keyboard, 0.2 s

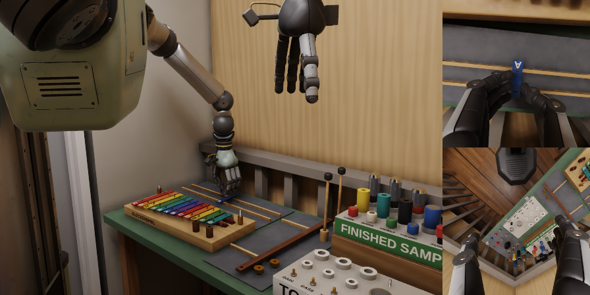R 132 65 679, 0 100 0, -4 0 100, 126, tips 0 -75 145, 23 74 147, 0 74 147, -23 74 147. L 3 477 1352, 1 100 0, -71 1 71, 12, tips 0 16 145, 23 -14 146, 0 -14 147, -23 -14 147. Base. Camera 531, -1 24 97, 100 3 0

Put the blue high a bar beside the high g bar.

L> a1 f3
